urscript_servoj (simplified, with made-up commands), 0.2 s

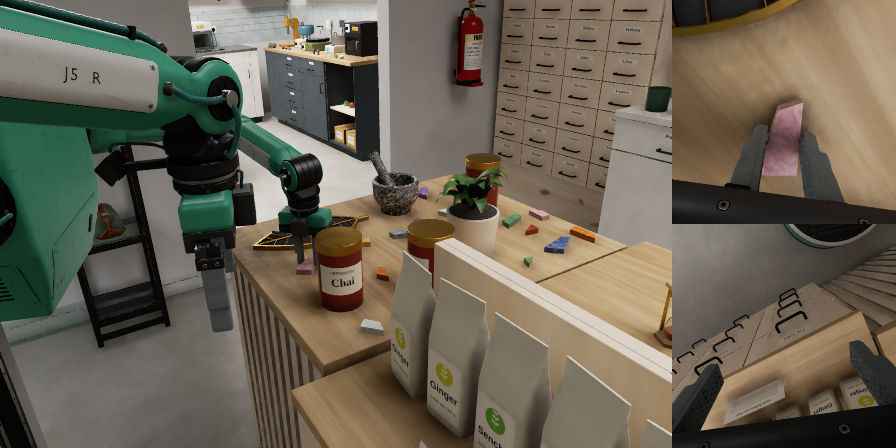R joints -13 126 24 132 122 -73 49, 392 -311 289, 0 0 -100, 0 100 0, 110. L joints 76 50 -93 110 -104 80 124, 530 236 22, 0 0 -100, 89 -46 0, 28. Torso joints 705. Base. Camera 450 -820 581, 13 90 -41, 99 -16 -5
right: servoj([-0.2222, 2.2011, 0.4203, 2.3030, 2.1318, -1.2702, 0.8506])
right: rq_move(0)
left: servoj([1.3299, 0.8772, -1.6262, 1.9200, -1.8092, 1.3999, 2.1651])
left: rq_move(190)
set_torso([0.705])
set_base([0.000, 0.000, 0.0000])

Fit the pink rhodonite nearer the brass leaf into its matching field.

left: servoj([1.3374, 0.8799, -1.6220, 1.9237, -1.8004, 1.4082, 2.1634])
left: rq_move(255)
set_base([0.000, 0.000, 0.0003])
